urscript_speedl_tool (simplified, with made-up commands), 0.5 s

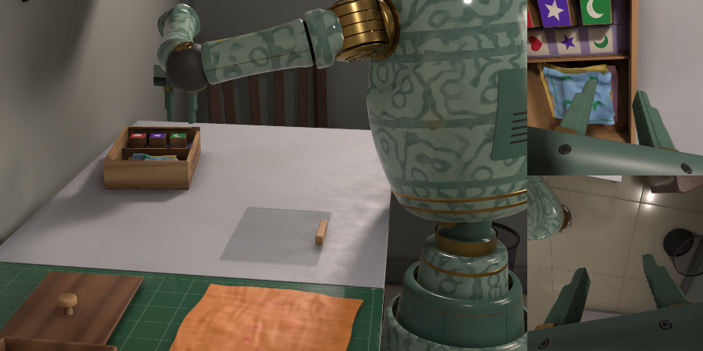R 430 501 2190, 0 100 0, -22 0 98, 58. L -188 528 1909, -1 100 2, 95 2 -30, 41. Base. Camera 650, 0 33 94, 100 0 0

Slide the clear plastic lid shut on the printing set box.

right: speedl(in_tool([0.000, 0.000, 0.000, 0.00, 0.00, 0.00]), a=5)
right: rq_move(121)
left: speedl(in_tool([-0.235, 0.128, -0.012, 0.00, 0.00, 0.74]), a=5)
left: rq_move(160)
set_base([0.000, 0.000, 0.000])
